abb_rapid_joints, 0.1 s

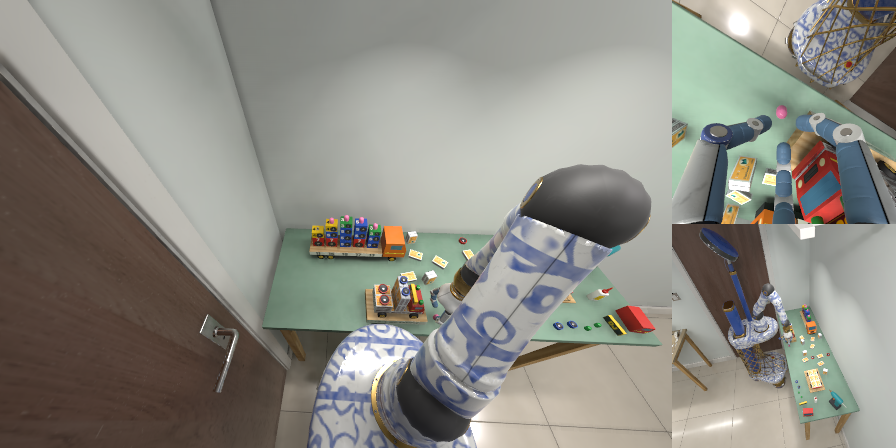R joints 34 26 -1 140 3 14 -129, 305 -169 68, 1 0 -100, -2 100 0, 33, tips 0 -25 147, 21 12 146, -21 12 147. Torso joints 578. Base. Camera 18 156 800, 66 4 -75, 6 -100 0
MoveAbsJ [33.6,26.3,-1.3,139.6,3.1,13.7,-128.9], vmax, fine, tool0;
g_MoveTo 32.9;
Set_thumb [0.0,-24.7,146.6];
Set_index [21.4,11.8,146.4];
Set_middle [-21.2,11.8,146.6];
Set_torso [578.3];
Set_base [0.0,0.0,0.0];

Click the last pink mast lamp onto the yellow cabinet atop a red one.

MoveAbsJ [34.5,30.9,-0.6,138.5,2.8,10.4,-129.3], vmax, fine, tool0;
g_MoveTo 33.1;
Set_thumb [0.0,-24.5,145.9];
Set_index [21.7,11.3,146.3];
Set_middle [-21.5,11.3,146.5];
Set_base [0.0,0.2,0.0];
